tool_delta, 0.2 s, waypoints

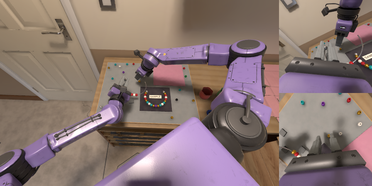R -3 613 504, -32 92 24, 60 0 80, 30. L -76 532 409, 18 14 97, 81 54 -23, 13. Base. Head -32 58. Camera 1504, 0 85 53, 100 0 0

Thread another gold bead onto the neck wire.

R494511539503512493500 L500500500500500500487
